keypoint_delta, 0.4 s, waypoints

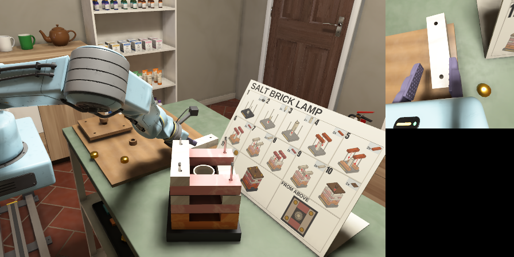R 7 484 840, 63 62 47, 60 0 -80, 49. Base. Camera 544, 1 46 89, 100 -2 0

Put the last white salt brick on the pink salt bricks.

R502528500500502499499502498 B500500500
